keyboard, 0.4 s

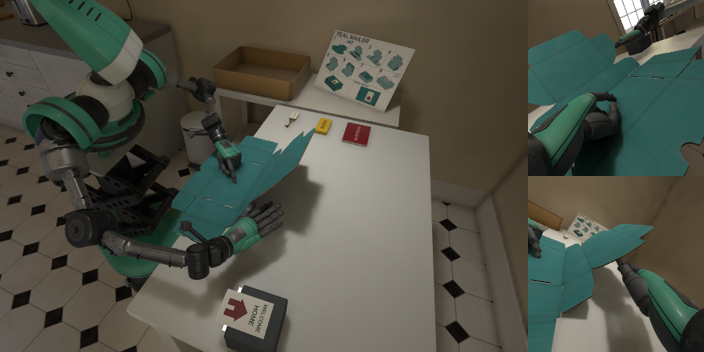R -29 691 491, 30 82 49, 69 -54 48, 28, tips 53 105 74, 26 141 100, 4 154 101, -17 145 98, -40 123 85. L -132 742 779, 7 92 -39, -63 34 70, 0, tips 32 -77 95, 29 -112 121, 5 -40 64, -10 -38 59, -22 -37 54. Base. Camera 1476, 0 69 72, 100 -1 0

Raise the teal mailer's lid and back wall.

R> a35 r32 w8 i3 q14 j5 thumb 1 0 0 L> thumb 0 -1 -1 index 0 1 0
